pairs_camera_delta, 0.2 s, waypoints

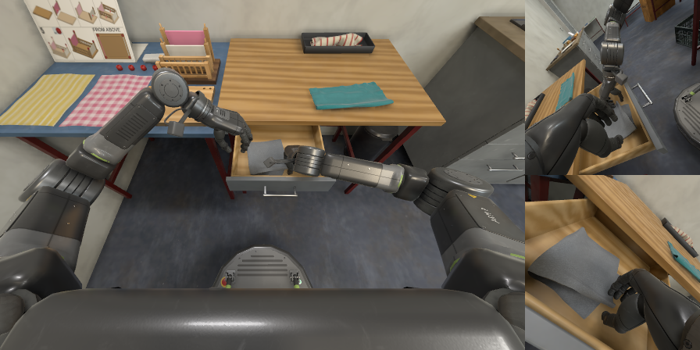R 100 -32 676, 0 49 87, -6 -87 49, 31, tips 15 24 124, 21 70 126, 4 70 126, -13 71 122, -27 72 109. L -80 -80 528, 5 53 85, -100 9 1, 26, tips 15 -26 124, 21 -67 125, 4 -67 125, -12 -68 121, -28 -70 109. Base. Head 0 54. Camera 1290, 0 -49 -87

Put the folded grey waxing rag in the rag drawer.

R: position x=+0 y=+1 z=+0 rotation rx=+0.0 ry=+0.0 rz=+0.0 grip=-12 thumb thumb_x=+0 thumb_y=+6 thumb_z=+0 index index_x=+0 index_y=-6 index_z=+0 middle middle_x=+0 middle_y=-6 middle_z=+0 ring ring_x=+0 ring_y=-5 ring_z=+0 little little_x=+0 little_y=-5 little_z=+0 | L: position x=+0 y=+0 z=+0 grip=+1 thumb thumb_x=+0 thumb_y=+0 thumb_z=+0 index index_x=+0 index_y=+0 index_z=+0 middle middle_x=+0 middle_y=+0 middle_z=+0 ring ring_x=+0 ring_y=+0 ring_z=+0 little little_x=+0 little_y=+0 little_z=+0
